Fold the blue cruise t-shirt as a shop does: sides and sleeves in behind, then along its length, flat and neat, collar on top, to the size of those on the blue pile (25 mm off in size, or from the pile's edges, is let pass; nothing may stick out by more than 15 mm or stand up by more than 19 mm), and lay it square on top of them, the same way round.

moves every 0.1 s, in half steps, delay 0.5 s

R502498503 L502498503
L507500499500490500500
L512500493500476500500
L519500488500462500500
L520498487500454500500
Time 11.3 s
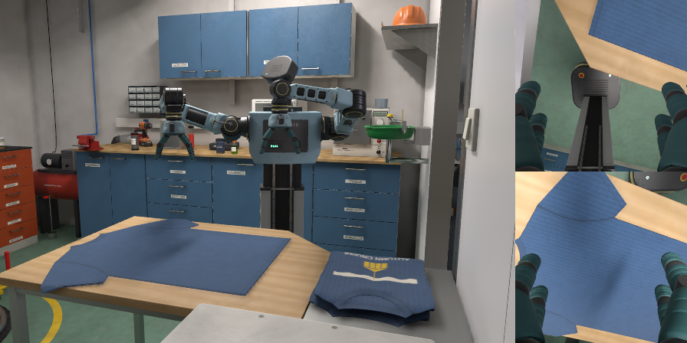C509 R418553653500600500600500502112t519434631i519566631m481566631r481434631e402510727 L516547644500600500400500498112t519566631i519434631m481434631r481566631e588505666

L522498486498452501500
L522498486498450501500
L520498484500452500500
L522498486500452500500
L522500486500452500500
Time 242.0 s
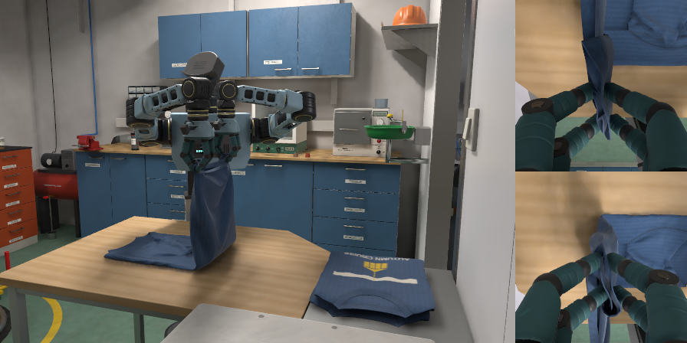C509 R454549558500600500405501531000t519495632i519511631m481517630r481500629e399512609 L470549607500600500405500531001t519507629i519491630m481498630r481514630e537507642

R427524524 L429526526
R429530526 L430528524
R432534523 L433534522
R437536524 L438536521
R445536520 L445538520
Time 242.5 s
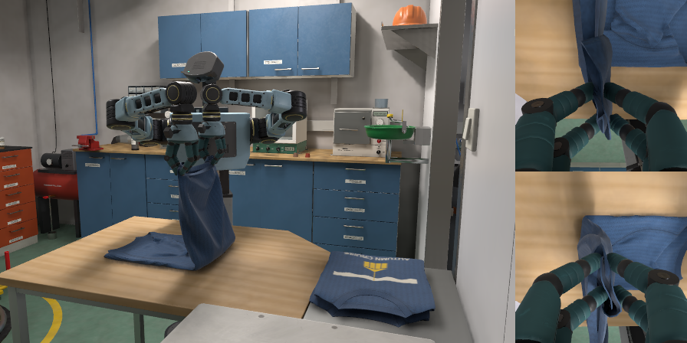C509 R441552562500600500405500531000t519495632i519511631m481517630r481500629e383513608 L457552611501600500405501531001t519507629i519491630m481498630r481514630e528506639

R451536518 L451536518
R457534516 L460532517
R466528514500500500500 L466528514
R477518510 L479518512
hold
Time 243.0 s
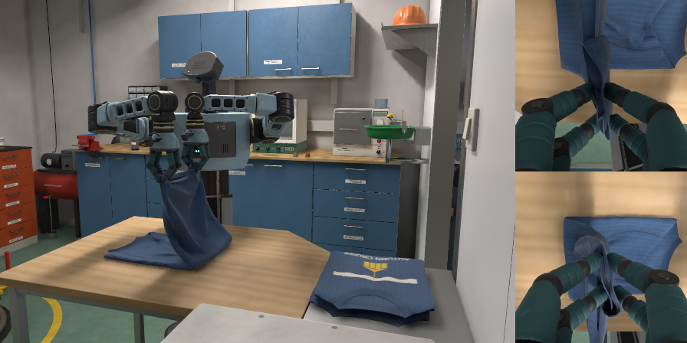C509 R427559566500600500405500531000t519495632i519511631m481517630r481500629e367517611 L443559615501600500405501531000t519507629i519491630m481498630r481514630e517508635

L498502504
hold
R502498503
hold
hold
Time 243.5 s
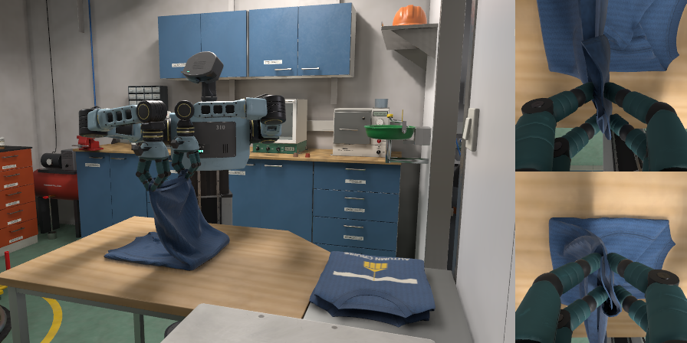C509 R419565569500600500405500531000t519495632i519511631m481517630r481500629e358520614 L435565618501600500405501531000t519507629i519491630m481498630r481514630e510510633

hold
R501498502
L501498502
hold
hold
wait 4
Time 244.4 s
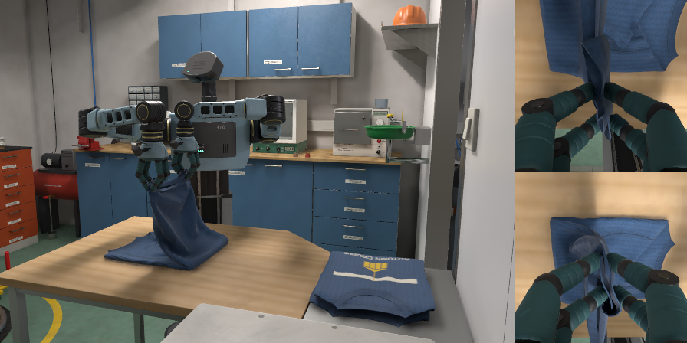C509 R419565569500600500405500531000t519495632i519511631m481517630r481500629e358521614 L435565618500600500405500531000t519507629i519491630m481498630r481514630e509510633

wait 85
R504498502 L504500502500498500500 B500500499
R508498501500498500500 L507500502 B500500497
R514498502 L511500504 B500499494
R520498502500496500500 L514498504498496501500 B500499492
R524498501500496500500 L517498505 B500498491
R531498501500494500500 L521498504500494500500 B501498489
R536498500500494500500 L525500503500494500500 B501498487
R540498499500492500500 L528500501502492499500 B501498485
R544498498498492501500 L532500502500492500500 B500498484
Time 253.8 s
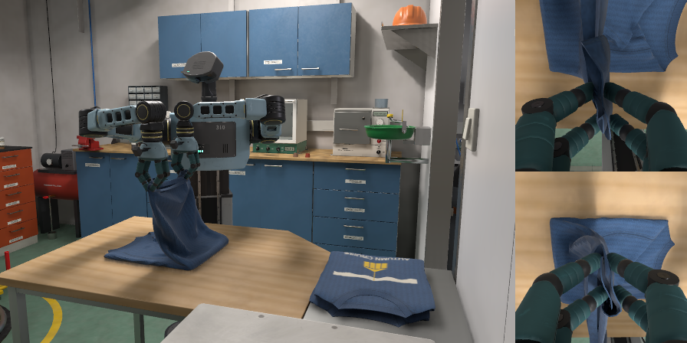C509 R418565569500600500405500531000t519495632i519511631m481517630r481500629e358520615 L434565618500600500405500531000t519507629i519491630m481498630r481514630e509510633

R548498500497492500500 L534498504500490500500 B500497482
R553498499497490500500 L535498506500490500500 B501497480
R556498500499490498500 L538498503500490500500 B501497479
R559500497500488500500 L540500502502490499500e536494507 B501497478
R564500498500490500500 L545500503500490500500 B500496477
